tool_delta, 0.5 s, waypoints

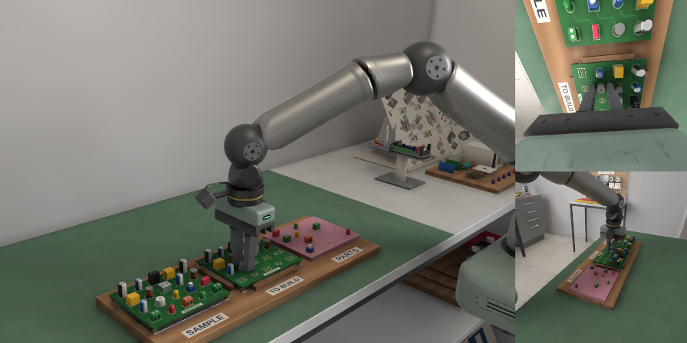R -13 498 948, 0 100 -1, -70 0 71, 21. Camera 1397, 1 32 95, 100 -3 0

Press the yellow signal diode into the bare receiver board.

R470504472499500501496
